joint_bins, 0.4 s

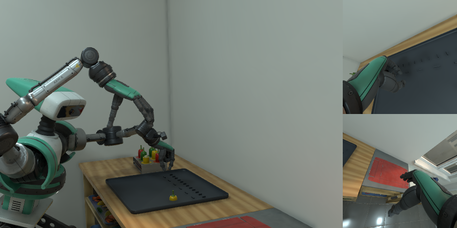R joints 22 119 34 92 114 -89 17, 458 -382 392, 0 0 -100, 100 0 0, 96, tips 15 -12 123, 21 106 124, 4 106 125, -13 107 122, -28 104 102. L joints 98 47 -71 111 50 -110 92, 569 201 97, 1 1 -100, -76 -65 -1, 8, tips 15 -31 124, 15 -63 126, 7 -44 74, -10 -40 66, -21 -39 59. Torso joints 130. Base. Camera 551 -1578 579, 3 99 -13, 100 -3 -3

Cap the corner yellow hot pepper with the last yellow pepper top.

128 128 128 128 128 128 128 255 128 128 128 128 128 128 128 128 128 128 128 128 128 128 128 169 70 73 86 159 132 185 21 128 128 128 128 128 128 128 128 128 128 128 128 128 128 128 128 128 128 128
